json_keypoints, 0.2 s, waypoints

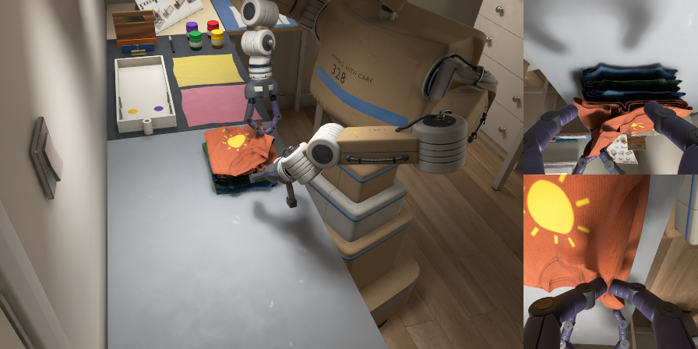R 355 -68 899, 10 33 -94, -96 29 0, 0, tips 0 -11 144, 0 5 143. L 419 53 858, -18 -68 -71, 97 -26 0, 69, tips 0 43 146, 0 -43 147. Base. Camera 946 727 1584, -45 -61 -65, -82 57 4
{"right": {"points": [342.9, -107.5, 1011.7, 364.2, -70.9, 899.0, 345.1, -65.0, 899.1], "thumb": [0.0, -11.0, 143.7], "index": [0.0, 5.1, 142.6]}, "left": {"points": [441.1, 134.6, 943.6, 462.5, 41.4, 858.6, 376.2, 64.6, 858.3], "thumb": [0.0, 43.3, 145.9], "index": [0.0, -42.7, 146.5]}, "base": [0.0, 0.0, 0.000]}

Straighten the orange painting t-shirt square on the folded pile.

{"right": {"points": [339.1, -99.8, 997.7, 359.9, -63.0, 885.0, 340.8, -57.2, 885.1], "thumb": [0.0, 13.7, 129.5], "index": [0.0, -27.0, 120.6]}, "left": {"points": [440.5, 135.4, 943.4, 462.6, 42.2, 858.5, 376.2, 64.7, 858.2], "thumb": [0.0, 43.0, 145.7], "index": [0.0, -43.0, 146.5]}, "base": [0.3, 0.3, 0.000]}
